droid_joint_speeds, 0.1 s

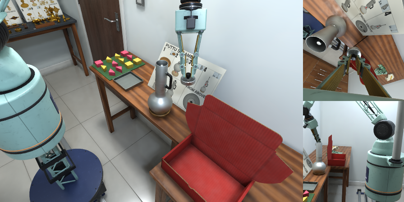R joints 25 40 105 -36 49 143, 628 -437 311, -28 -35 -89, 66 -75 9, 20. Torso joints 268. Camera 66 -814 744, 50 54 -68, 74 -67 1

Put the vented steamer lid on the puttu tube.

[-0.15, -0.28, 0.06, 0.16, 0.24, -0.06, 0.93, 0.000]
